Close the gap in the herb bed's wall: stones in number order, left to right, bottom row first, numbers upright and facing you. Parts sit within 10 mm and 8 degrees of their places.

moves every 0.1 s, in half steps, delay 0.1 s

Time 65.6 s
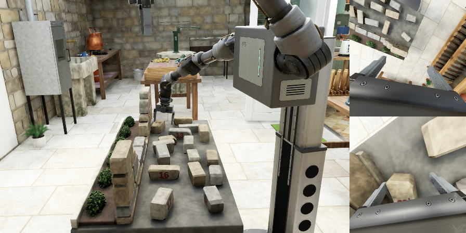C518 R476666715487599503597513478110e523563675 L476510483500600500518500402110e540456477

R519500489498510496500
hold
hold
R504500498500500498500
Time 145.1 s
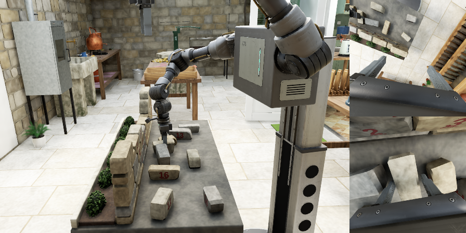C518 R480665620500600500486500599069e504555660 L476510483500600500518500402110e540456477

R500512500
R500502500
hold
hold
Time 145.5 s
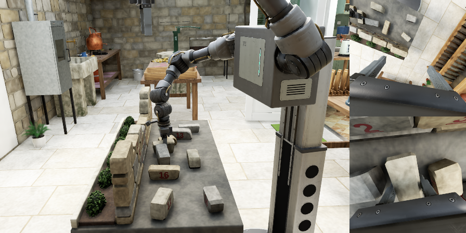C518 R480668620500600500486500599056e504557659 L476510483500600500518500402110e540456477

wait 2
R500480500
R500454500
R498412500
R500374498500496500500e505430528
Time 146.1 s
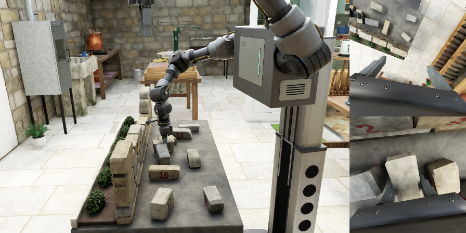C518 R480665620500600500486500599056e504555661 L476510483500600500518500402110e540456477

R500358496500480500500e505418528
R498360496500458502500e507420524
R486378497498434502500e505428516
R468396496498414500500e496438502
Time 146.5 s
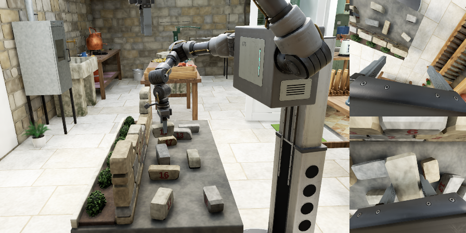C518 R480640620500600500472500596056e506541667 L476510483500600500518500402110e540456477

R444426491498404500500e481456483
R423452488498400502500e472468468
R407476485498400504500e462480454
R401490485498404504500e455486444 Le500500500
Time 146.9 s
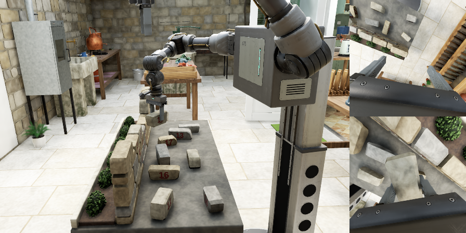C518 R470625619501600498420502559056e503531664 L476510483500600500518500402110e540455477

R407494485498418504500e459488442
R421494488498438504500e465492446
R444492491500466504500e474496459 Le500500500
R470494494500488502500e485494475
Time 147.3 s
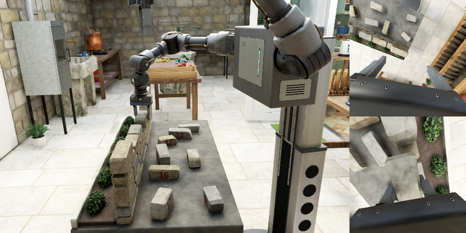C518 R453625617501600497400501510056e494529653 L476510483500600500518500402110e540455477

R490492497e493500490 Le502502504
Re500494500
R502492500
hold
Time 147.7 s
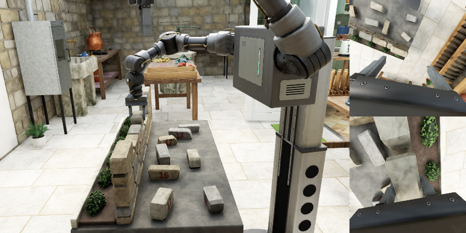C518 R447625616500600497400500500056e492529649 L476510483500600500518500402110e540455477

hold
R502492498
hold
R504490496
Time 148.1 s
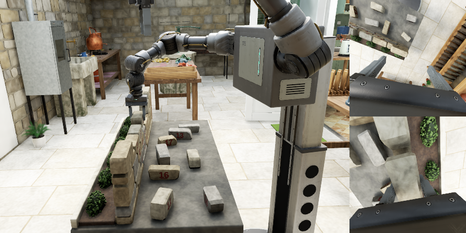C518 R447625616500600497400500500056e492529649 L476510483500600500518500402110e540455476

hold
hold
hold
R502504492
R501516484
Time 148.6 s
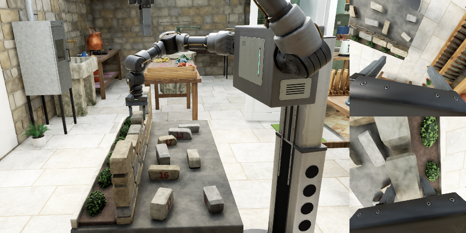C518 R447625615500600497400500500056e492529649 L476510483500600500518500402110e540455476

R501522478
R501520480
R503510486500500500500
R502508492500500500520
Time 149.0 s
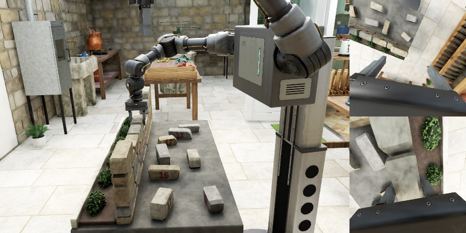C518 R447630612500600497400500500056e491532646 L476510483500600500518500402110e540455476

R502504496
hold
hold
hold
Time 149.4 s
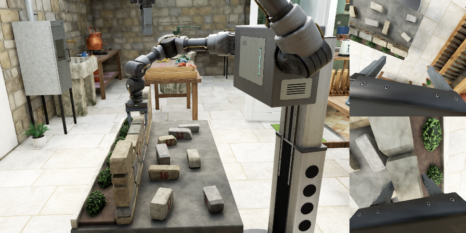C518 R447631611500600497400500500076e490533645 L477510483500600500518500402110e540455476

hold
hold
hold
hold
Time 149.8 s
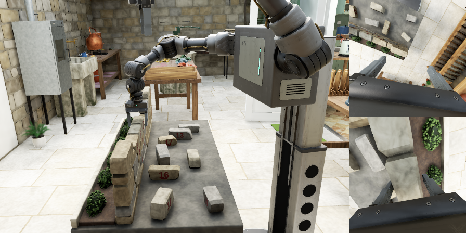C518 R447632611500600497400500500076e490533645 L476510483500600500518500402110e540455476

hold
R500502502
hold
hold
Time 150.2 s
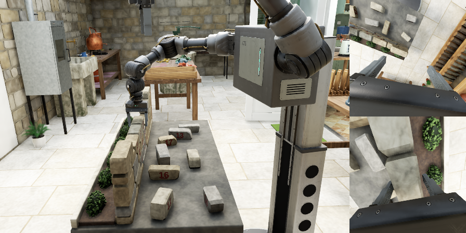C518 R447632611500600497400500500076e490534645 L476510483500600500518500402110e540455476

hold
R500476500
R500452500
R500432500504500500500
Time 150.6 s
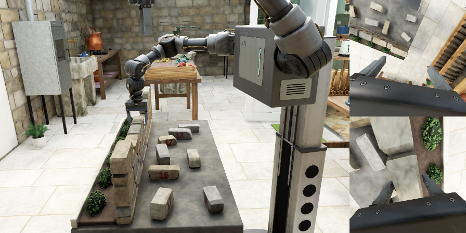C518 R447629612500600497400500500076e491533646 L476510483500600500518500402110e540455476

R500428502506500500503
R500444500
R500466500
hold
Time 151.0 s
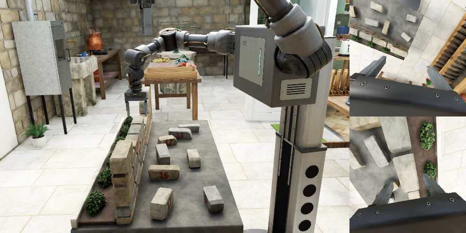C518 R447616612499600500400499500079e491525647 L477510483500600500518500402110e540455476

R500496500
hold
hold
hold
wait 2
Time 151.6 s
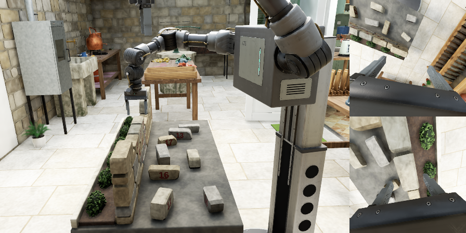C518 R447616612500600500400500500079e491524647 L476510483500600500518500402110e540455476

B500500501
B500500511
B500500529
R500498496 L502500494 B500500545
R499498490 B500500551
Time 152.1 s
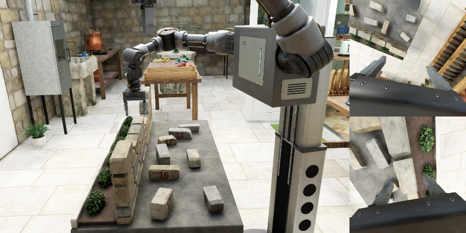C518 R444616607500600499400500496079e488524643 L479510479500600500522500402110e542455474

B500500547
B500500534
R502500508
R501500512 L497498512
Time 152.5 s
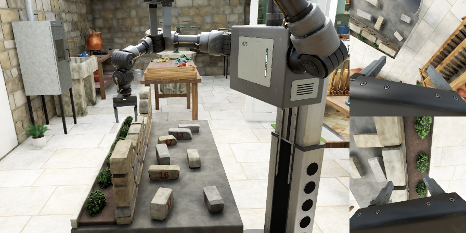C518 R437615582500600500401500483079e475524625 L489510460500600501535501406110e552455466

L497498512
hold
R500500496
hold
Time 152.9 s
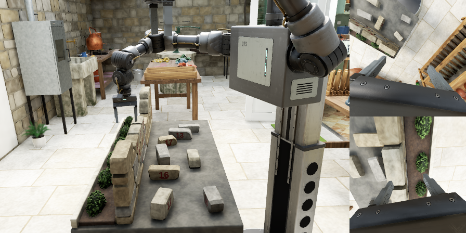C518 R437616584500600500401500483079e475524626 L488510463500600500535500406110e552455466

hold
hold
hold
hold
